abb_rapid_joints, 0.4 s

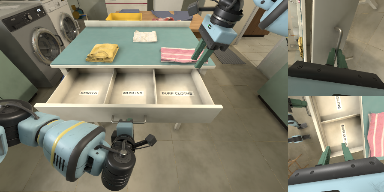R joints 138 36 -83 84 -79 94 -41, 605 -185 928, 9 18 -98, 100 0 9, 36. L joints 108 22 -108 130 6 -104 18, 479 59 717, 85 -1 -52, -52 0 -85, 10. Torso joints 251. Base. Head 0 48. Camera 240 0 1148, 67 0 -74, 0 -100 0
T_ROB_R: MoveAbsJ [138.1,36.3,-82.7,83.7,-79.1,94.1,-40.9], vmax, fine, tool0;
T_ROB_R: g_MoveTo 36.1;
T_ROB_L: MoveAbsJ [108.2,22.3,-107.8,129.8,5.9,-104.1,18.0], vmax, fine, tool0;
T_ROB_L: g_MoveTo 9.7;
Set_torso [250.9];
Set_base [0.0,0.0,0.0];
Set_head [0.0,48.1];

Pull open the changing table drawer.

T_ROB_R: MoveAbsJ [138.1,36.4,-82.6,83.9,-79.1,94.1,-40.7], vmax, fine, tool0;
T_ROB_L: MoveAbsJ [107.3,21.6,-108.2,132.3,5.6,-106.8,18.3], vmax, fine, tool0;
T_ROB_L: g_MoveTo 0.5;
